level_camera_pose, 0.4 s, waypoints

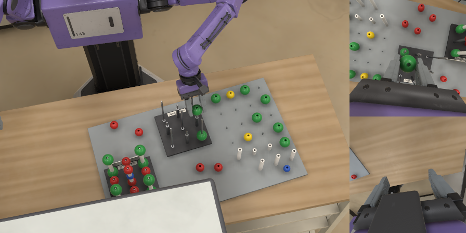R -663 1453 744, 0 100 0, -99 0 -13, 94. L 11 1550 843, 14 91 -40, -95 1 -30, 36. Base. Camera 2542, -4 88 47, 100 4 0
R334863436500600500401500487094 L503888461514591460405501470036 B500500500

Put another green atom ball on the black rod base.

L481887447513591460404500470027
